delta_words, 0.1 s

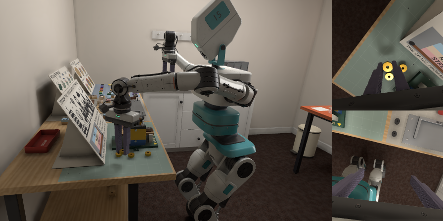R 22 245 1336, 0 100 0, -29 0 96, 128. L -150 432 789, 0 100 0, -88 0 48, 25. Base. Camera 1327, 2 31 95, 100 -5 0

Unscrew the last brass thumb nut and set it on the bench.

L left 1 down 6 tipaway 0 close 25
